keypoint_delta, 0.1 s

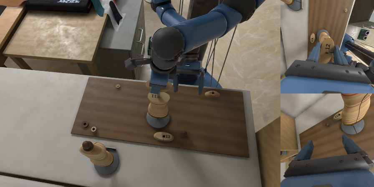R 154 736 411, -2 71 -70, -91 27 30, 94. L 15 572 348, -12 99 12, 15 -10 98, 44. Base. Camera 891, -6 88 48, 100 6 0

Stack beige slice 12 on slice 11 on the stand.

R503507488458518514526494497 L500504499499501496501501507 B500500500
